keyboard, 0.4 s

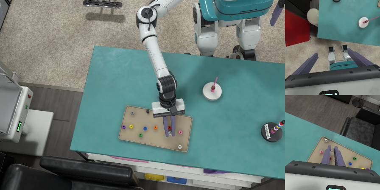R 35 1317 369, 5 86 -50, -99 -1 -12, 16. L 529 1084 771, 0 100 0, -99 0 -14, 128. Base. Camera 2194, -6 92 39, 100 6 0

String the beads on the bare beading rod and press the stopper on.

R> d51 r51 w59 q4 x16
